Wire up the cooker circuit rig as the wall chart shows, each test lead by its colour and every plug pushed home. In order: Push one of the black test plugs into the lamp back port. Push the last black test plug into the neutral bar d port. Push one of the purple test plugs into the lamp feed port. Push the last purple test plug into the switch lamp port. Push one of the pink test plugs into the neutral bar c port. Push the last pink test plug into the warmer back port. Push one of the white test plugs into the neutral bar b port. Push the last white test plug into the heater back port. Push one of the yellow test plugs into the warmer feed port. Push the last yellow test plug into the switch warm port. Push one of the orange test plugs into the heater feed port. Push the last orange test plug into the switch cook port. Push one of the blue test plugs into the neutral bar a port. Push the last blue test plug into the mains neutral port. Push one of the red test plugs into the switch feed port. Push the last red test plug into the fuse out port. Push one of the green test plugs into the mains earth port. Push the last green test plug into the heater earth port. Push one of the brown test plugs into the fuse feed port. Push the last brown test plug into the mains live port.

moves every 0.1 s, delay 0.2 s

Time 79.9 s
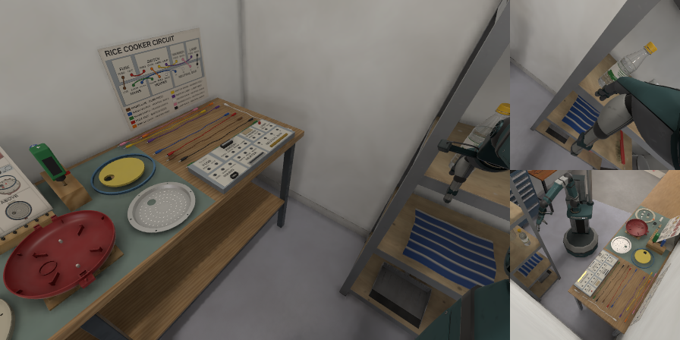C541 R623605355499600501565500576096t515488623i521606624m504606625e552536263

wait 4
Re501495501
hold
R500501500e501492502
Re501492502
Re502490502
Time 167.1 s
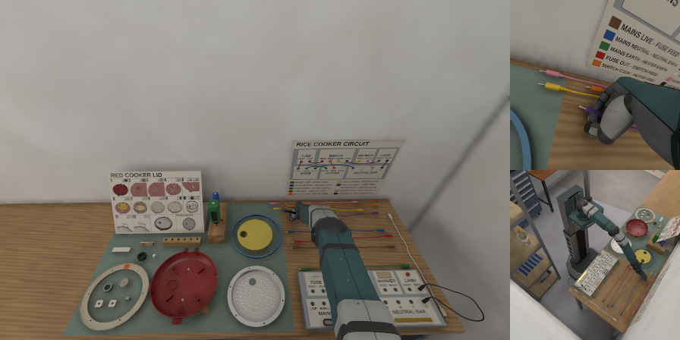C541 R548746437474596511540500592001t518534606i518556608m507544568e550637339

R498501499499498498500t500501500i500499500
Rt500499500i500501500
R500500500500500500500t500496500i500503500
Rt500494500i499505499
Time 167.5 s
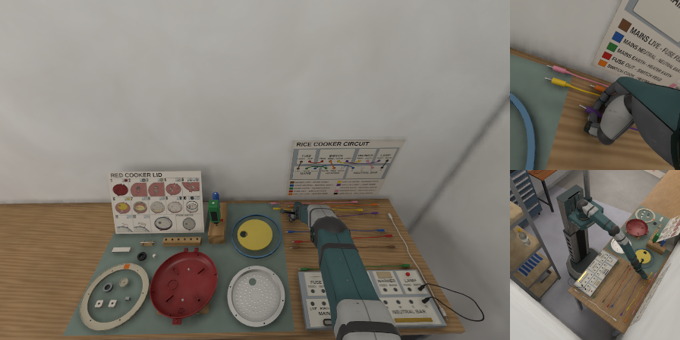C541 R547746437477597509535500594002t518534607i518557609m507543568e549637339

Rt500492500i499510499m500500502
Rt500497500i499507500m500499503
Rm500500505
hold
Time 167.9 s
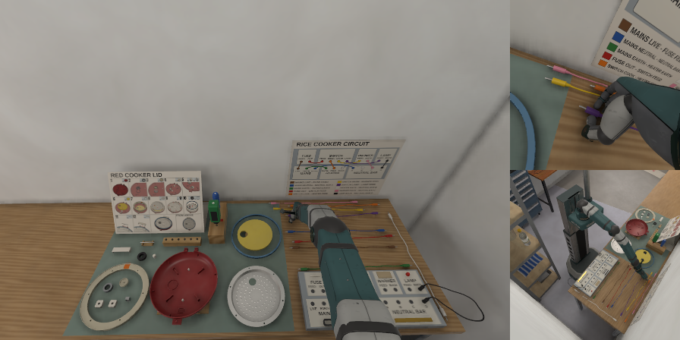C541 R547746437477597509535500593013t518526606i517565608m507543570e549637339

Rm500501503
R500499500
R500492499
R501484498
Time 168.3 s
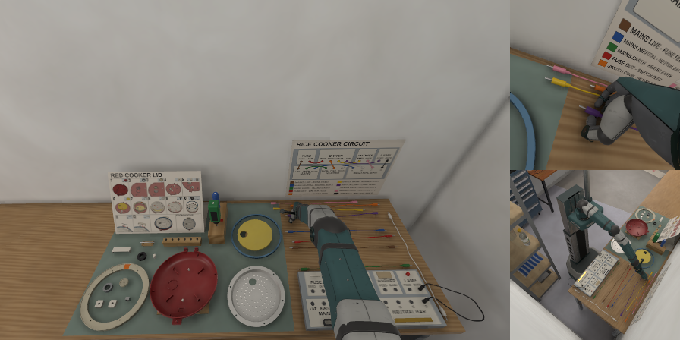C541 R547746437477597509535500593013t518527606i517566608m507544574e549636339

R507478495500502500500
R512479491500503501500
R512483490500503501500
R509489492
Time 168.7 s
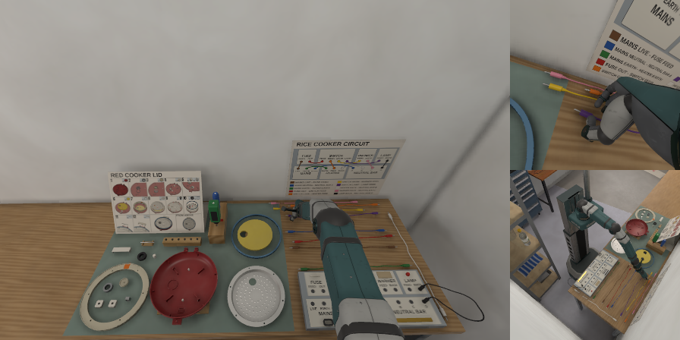C541 R549738435476597510538500593013t518527606i517566608m507544574e551625340

hold
hold
hold
hold
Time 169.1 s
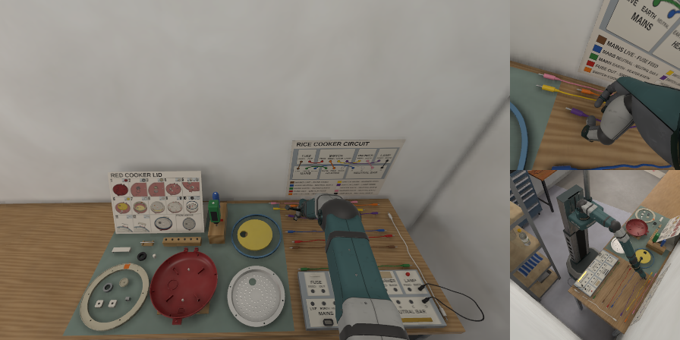C541 R552736433476597510539500592013t518527606i517566608m507544574e552621340

hold
R498502501499497498500
R495505504498493496500
R491508506498489493500
R489510507498487491500
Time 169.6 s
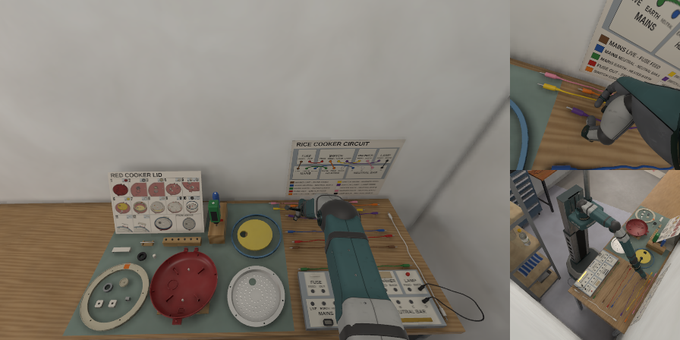C541 R551737433479597508535500594013t518527606i517566608m507544574e551622340

R489514506498488492500
R492517505498491494500
R496516502499495497500
R498512500
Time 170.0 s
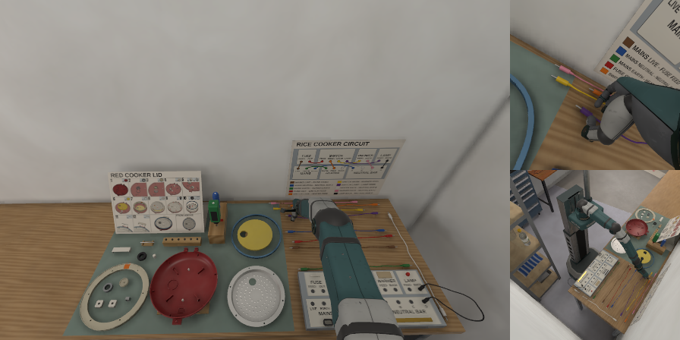C541 R547742436489599502519500598013t518527606i517566608m507544574e549632340

R499506500
hold
hold
R501500500t500505500i501495500
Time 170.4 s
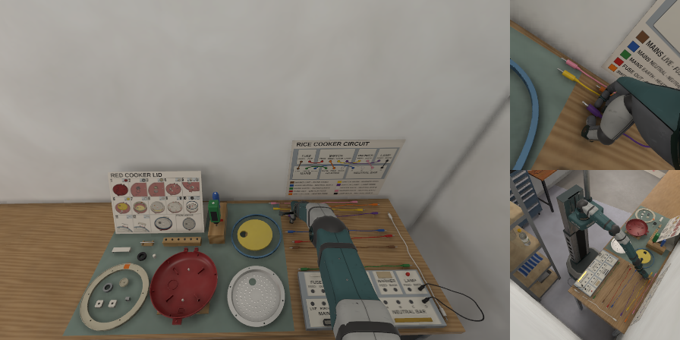C541 R547746436490599501517500598013t518527606i517566608m507544574e548636339

hold
Ri501494500
Rt500502500i501494500
Ri500495500
Rt499502500i500494500
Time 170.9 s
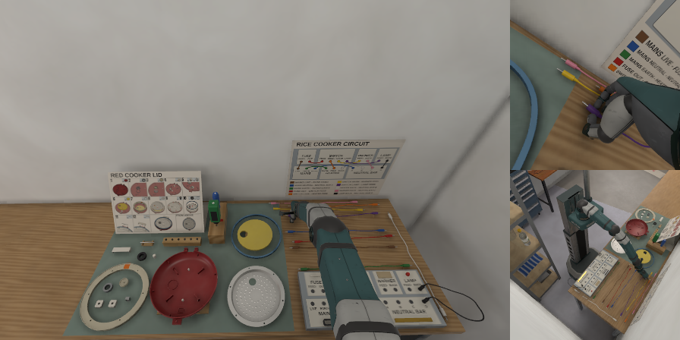C541 R547746436490599502517500598005t518532606i518561608m507544574e549636339

Rt499503500i500494500
Rt500504500i501497500
Rt501501499i501498498m500500499
Rm500500497
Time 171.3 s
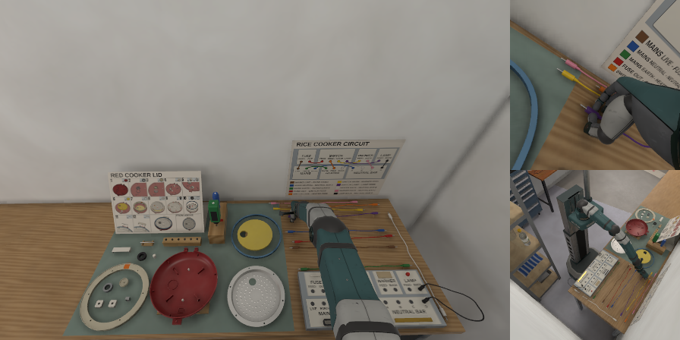C541 R547745436490599502517500598001t517534607i518555609m507544574e549636339

hold
Rt500501499m500500497
Rm500500497
hold
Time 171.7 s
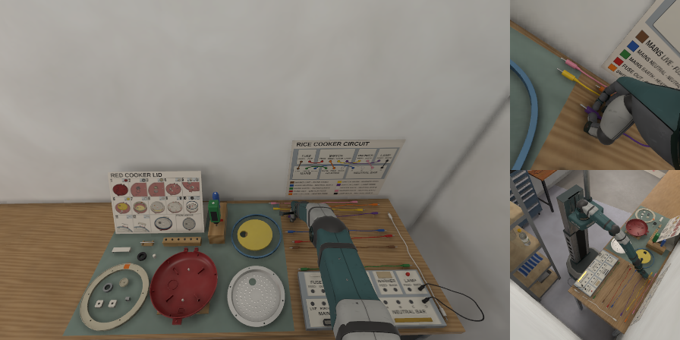C541 R547746436490599502517500598001t518534606i519555608m507544571e549636339

hold
hold
R500500500
R500500500501503502500
R500500500501506505500
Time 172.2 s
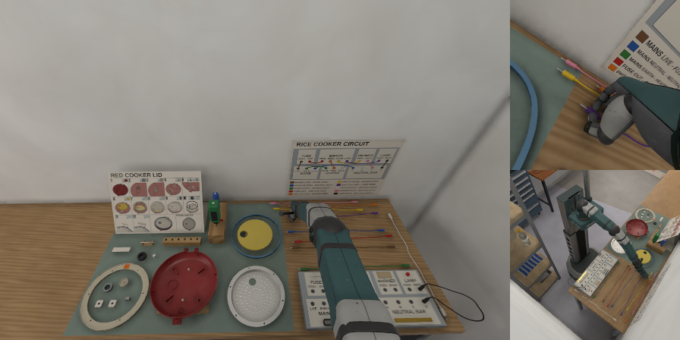C541 R547746436490599502517500598001t518534606i519555608m507544569e549636339

R500500500502510508500
R500501499503513510500
R501501499504514511500
R501501499504514511500
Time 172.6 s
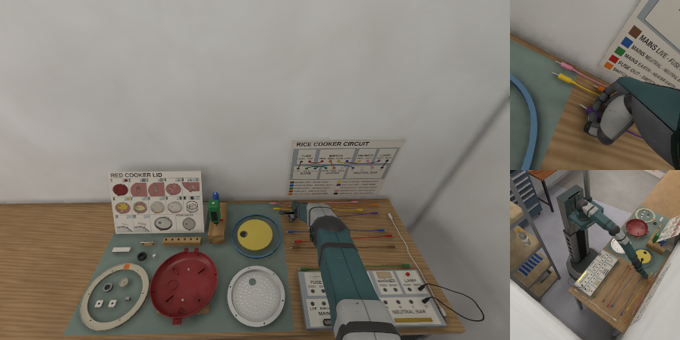C541 R546746436480598507531500595001t518534606i519555608m507544569e549635339

R500501499505514511500
R500501499506514512500
R500501500507513512500
R500502500507512511500
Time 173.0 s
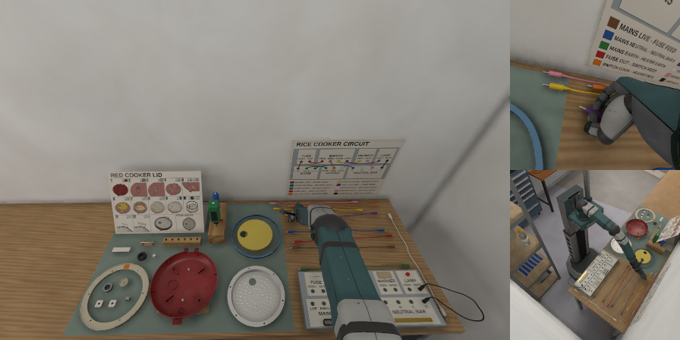C541 R546746436467592519549500587001t518534606i519555608m507544569e549634339

R500502499508512511500
R500502499509511512500
R500502499509510511500
R500502499509509510500
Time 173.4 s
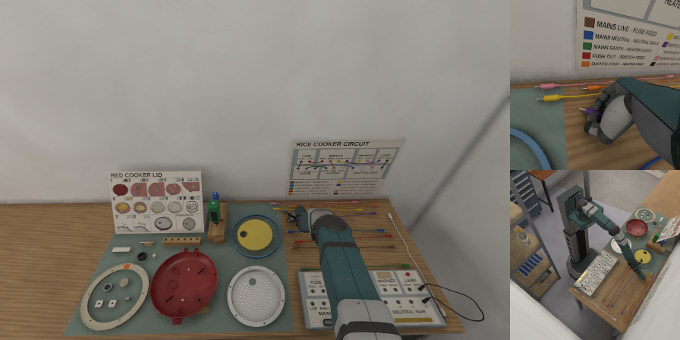C541 R546746437457583536563500577001t518534606i519556608m507544569e550635339

R500502499508507508500
R500501499505504506500
R500501500503502503500
hold
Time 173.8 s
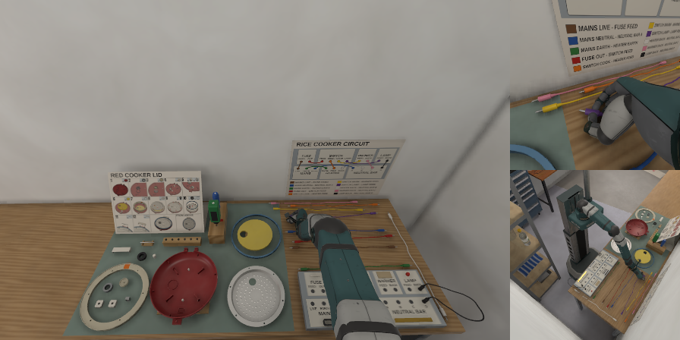C541 R545746437452573549571500571001t518534606i519556608m507544569e550638339

R500501500500500500500
hold
Rt500503499i500495498
Rt501510495i502489494
Rt501517490i503483489m500500498
Rt502521487i504480486m500500497
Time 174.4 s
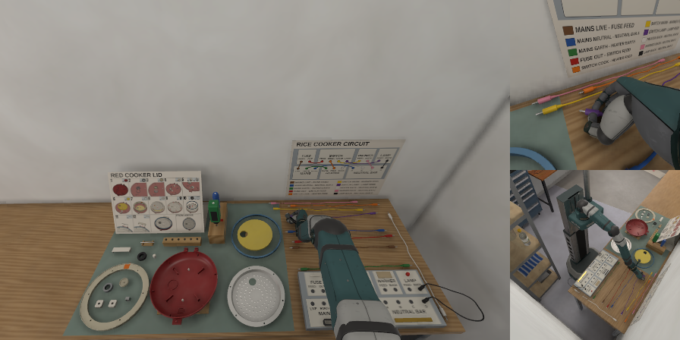C541 R545746437451572550571500570001t518534606i519555608m507544569e550638339

Rm500500497
Ri504480485m500500497
hold
Rm500501498
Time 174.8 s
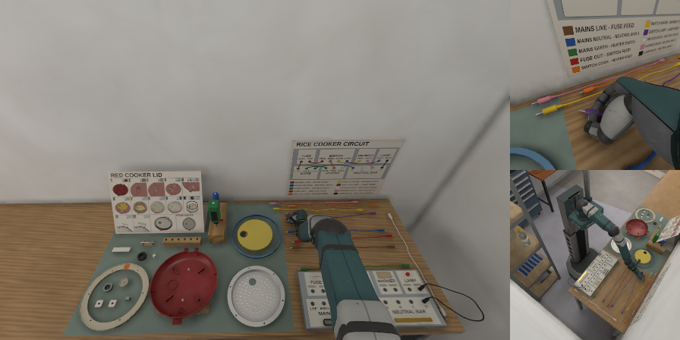C541 R545746437451572550571500570000t518534607i519555609m507544566e550638339

hold
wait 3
R500500500
R500492499501499498500
R501483498503498496500
